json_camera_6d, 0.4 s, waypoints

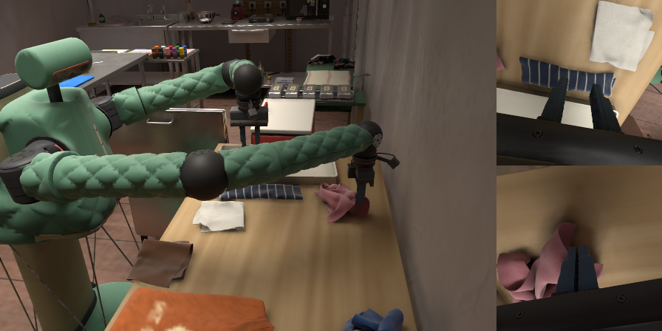R 345 101 1239, 4 89 45, -10 45 -89, 2. L 8 -61 1244, 4 89 45, -99 -1 11, 30. Base. Camera 746, -4 -89 -46
{"right": {"position": [0.345, 0.101, 1.239], "rotation": [0.994, 0.008, -0.108, -0.100, 0.454, -0.885], "gripper": 0.002}, "left": {"position": [0.008, -0.061, 1.244], "rotation": [-0.098, 0.455, -0.885, -0.994, -0.005, 0.108], "gripper": 0.030}, "base": [0.000, 0.000, 0.000]}

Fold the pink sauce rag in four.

{"right": {"position": [0.322, 0.073, 1.189], "rotation": [0.998, -0.057, 0.011, 0.035, 0.451, -0.892], "gripper": 0.000}, "left": {"position": [0.008, -0.060, 1.244], "rotation": [-0.098, 0.456, -0.885, -0.994, -0.005, 0.108], "gripper": 0.030}, "base": [0.000, 0.000, 0.000]}
